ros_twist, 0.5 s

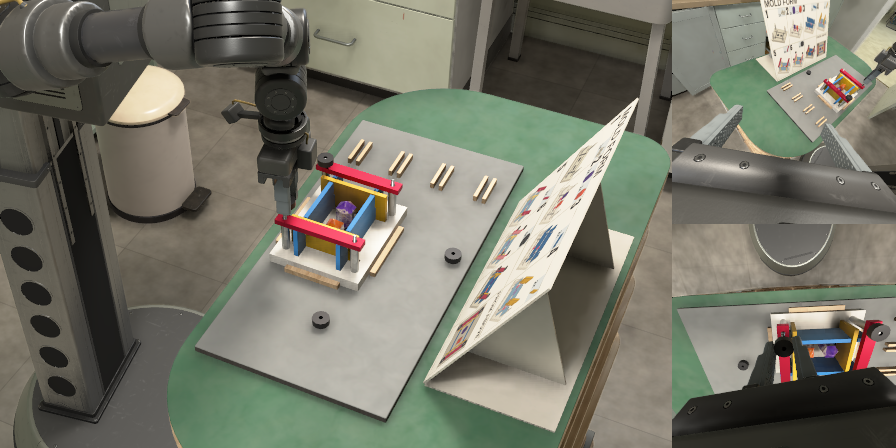R 397 -141 128, 0 0 -100, -2 100 0, 24. L 510 370 294, 43 -68 -59, -85 -53 0, 110. Base. Camera 821 -1314 1246, -21 70 -68, 96 28 -1

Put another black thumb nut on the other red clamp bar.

right_twist: {linear: {x: -0.007, y: 0.002, z: -0.005}, angular: {x: 0.00, y: 0.00, z: 0.06}}
right_gripper: {position: 0.000}
left_twist: {linear: {x: 0.000, y: 0.000, z: 0.000}, angular: {x: 0.00, y: 0.00, z: 0.00}}
left_gripper: {position: 0.110}
cmd_vel: {linear: {x: 0.000, y: 0.000}, angular: {z: 0.000}}
